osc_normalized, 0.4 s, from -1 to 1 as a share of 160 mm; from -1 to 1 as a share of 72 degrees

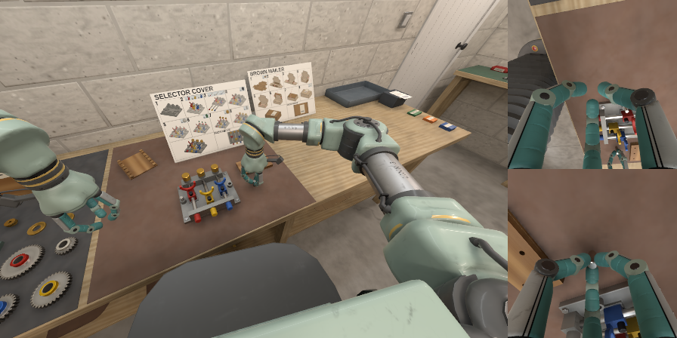R 526 -111 855, 0 0 -100, -73 68 0, 7, tips 0 -11 146, 10 6 146, -10 5 146. L 381 306 991, -1 0 -100, 83 56 0, 18, tips 0 17 147, 14 -9 146, -15 -8 146. Base. Head -12 46. Camera 105 -16 1379, 67 -15 -72, -21 -98 0

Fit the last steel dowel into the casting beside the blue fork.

[0.021, 0.072, 0.211, -0.001, 0.002, -0.042, 1.00, 0.000, 0.000, 0.000, 0.000, 0.000, 0.000, 0.000, 0.000, 0.000, 0.000, 0.000, 0.000, 0.000, 0.000, 0.000, 0.76, 0.000, 0.000, 0.000, 0.000, 0.000, 0.000, 0.000, 0.000, 0.000, 0.000, 0.000, 0.000, 0.000, 0.000]
